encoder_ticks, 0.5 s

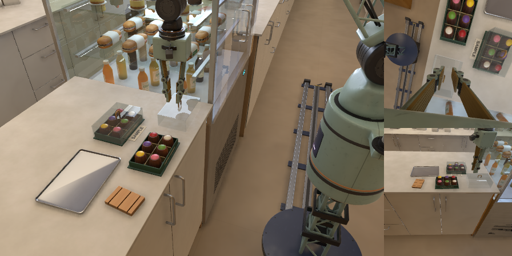R joints -8 36 117 2 27 89, 698 98 134, 1 1 -100, 99 13 1, 26. Torso joints 269. Base. Camera 282 1014 748, 27 -74 -61, -94 -35 1
1957,2454,3377,2065,2357,3062,26,269,0,0,2048

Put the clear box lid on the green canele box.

2002,2456,3389,2043,2345,3117,26,269,0,0,2048
